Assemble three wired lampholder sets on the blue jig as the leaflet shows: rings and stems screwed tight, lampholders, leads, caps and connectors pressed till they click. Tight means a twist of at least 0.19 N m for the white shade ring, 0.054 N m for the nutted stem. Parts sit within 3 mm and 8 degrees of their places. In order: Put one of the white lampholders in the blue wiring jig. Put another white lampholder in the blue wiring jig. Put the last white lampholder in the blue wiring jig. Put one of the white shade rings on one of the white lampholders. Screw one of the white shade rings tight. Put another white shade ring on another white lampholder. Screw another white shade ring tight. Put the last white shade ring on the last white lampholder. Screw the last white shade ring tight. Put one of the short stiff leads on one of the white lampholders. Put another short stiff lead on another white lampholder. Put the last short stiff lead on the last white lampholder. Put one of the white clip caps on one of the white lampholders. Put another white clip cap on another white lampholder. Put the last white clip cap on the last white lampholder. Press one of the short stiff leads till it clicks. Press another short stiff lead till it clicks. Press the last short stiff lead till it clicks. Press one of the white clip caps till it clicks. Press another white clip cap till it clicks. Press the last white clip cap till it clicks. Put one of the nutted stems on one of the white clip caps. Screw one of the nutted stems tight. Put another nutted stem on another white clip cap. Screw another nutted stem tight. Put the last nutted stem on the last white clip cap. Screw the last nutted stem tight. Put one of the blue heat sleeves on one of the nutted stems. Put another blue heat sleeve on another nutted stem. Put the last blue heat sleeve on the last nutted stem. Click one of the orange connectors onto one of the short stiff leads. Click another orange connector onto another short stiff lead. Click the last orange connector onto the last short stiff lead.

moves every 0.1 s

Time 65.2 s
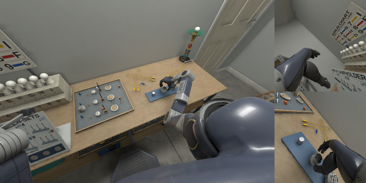C552 R559656385499600502431498572054t514511624i524580625m506580625r490541559l478540553e551622299 L361579271422562504560577476096t515512623i521394624m504394625r487393622l472396602e418624208 E478552

R500458499l501499503e498493513
R500464499m501500500r500500504l500500502
R500474500r500500502l500500502
R501486499r500500502
R501495499
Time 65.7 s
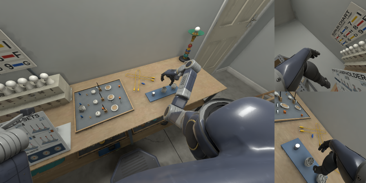C552 R559640385500600502430498572057t515510624i524582625m507583625r490541565l478539558e551619304 L361578271422562504560576476096t515512623i521394624m504394625r487393622l472396602e418624208 E478552

Rr500500502l500500502
hold
hold
B500500505
Rl501500500 B500500513
B500500523
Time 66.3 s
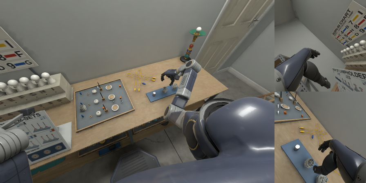C552 R559640385499600502430498572057t515510624i524582625m507583625r490541566l478539560e551619304 L361578271422562504560577476096t515512623i521394624m504394625r487393622l472396602e418624208 E478552

B500500531
B500500540
B500500548
B500500556
B500499562
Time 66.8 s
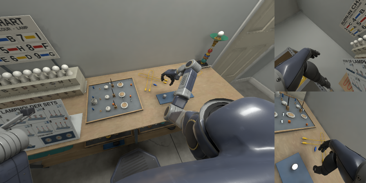C552 R559640385499600502430498572057t515510624i524582625m507583625r490541566l479539560e551619304 L361578271422562504560577476096t515512623i521394624m504394625r487393622l472396602e418624208 E478552

B500499567
B500500572
B500500576
B500500579
B500500581
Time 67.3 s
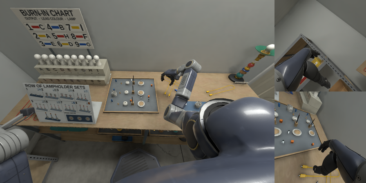C552 R559640385499600502430498572057t515510624i524582625m507583625r490541566l479539560e551619304 L361578271422562504560576476096t515512623i521394624m504394625r487393622l472396602e418624208 E478552

B500500581
B500499580
B500499579
B499500576
B499500572
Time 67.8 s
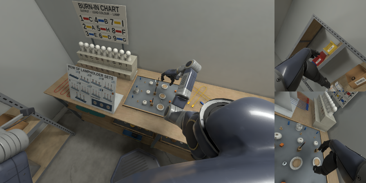C552 R559640385499600502430498572057t515510624i524582625m507583625r490541566l479539560e551619304 L361578271422562504560576475096t515512623i521394624m504394625r487393622l472396602e418624208 E478552

B500500568
B500500562
B500500555
B500500548
B500500540
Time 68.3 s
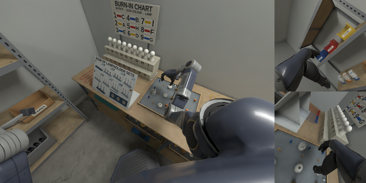C552 R559640385500600502430498572057t515510624i524582625m507583625r490541566l479539560e551619304 L361579271422562504560576476096t515512623i521394624m504394625r487393622l472396602e418624208 E478552

B500500532
B500500523
B500500513
hold
hold
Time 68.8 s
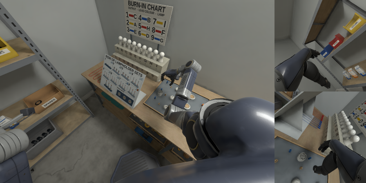C552 R559640385500600502430498572057t515510624i524582625m507583625r490541566l479539560e551619304 L361579271422562504560576476096t515512623i521394624m504394625r487393622l472396602e418624208 E478552

B500500500
E489499
E465497
E433495
E400493
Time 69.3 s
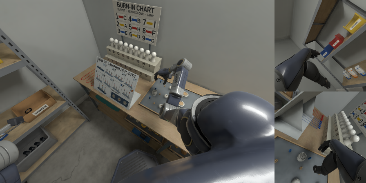C551 R540640390499600502422498563057t515510624i524582625m507583625r490541566l479539560e541619310 L358579253422562494562576483096t515512623i521394624m504394625r487393622l472396602e421624198 E471552

E375491
E361490
E361490
E373491
E398493
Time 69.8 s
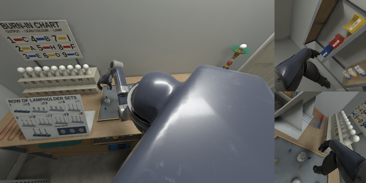C549 R428641376498600501400498497057t515510624i524582625m507583625r490541566l479539560e481620315 L378580153444562445558577527096t515512623i521394624m504394625r487393622l472396602e462625153 E430549

E432495
hold
hold
hold
hold
